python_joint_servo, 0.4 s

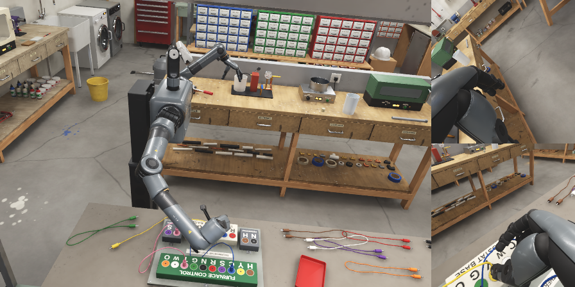R joints -17 80 -7 62 -43 93 117, 318 -512 144, -47 51 -72, 80 58 -11, 9, tips 17 29 123, 25 65 124, 6 44 75, -13 40 67. L joints -30 64 65 106 86 -92 -12, 332 635 359, 0 0 -100, -100 0 0, 96, tips 17 13 122, 29 -106 123, 6 -107 125, -18 -107 121. Torso joints 757. Base. Camera 338 -1538 1185, -3 85 -53, 99 8 8
right.servo_j([-0.295, 1.398, -0.121, 1.077, -0.755, 1.619, 2.051])
right.gripper.move(0.009)
right.move_thumb(0.017, 0.029, 0.123)
right.move_index(0.025, 0.065, 0.124)
right.move_middle(0.006, 0.044, 0.075)
right.move_ring(-0.013, 0.040, 0.067)
left.servo_j([-0.524, 1.124, 1.140, 1.856, 1.505, -1.598, -0.217])
left.gripper.move(0.096)
left.move_thumb(0.017, 0.013, 0.122)
left.move_index(0.029, -0.106, 0.123)
left.move_middle(0.006, -0.107, 0.125)
left.move_ring(-0.018, -0.107, 0.121)
torso.move(0.757)
base.move(0.000, 0.000, 0.000)

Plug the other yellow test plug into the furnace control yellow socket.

right.servo_j([-0.103, 1.389, -0.252, 0.983, -0.895, 1.884, 1.592])
left.servo_j([-0.525, 1.123, 1.141, 1.855, 1.506, -1.598, -0.219])
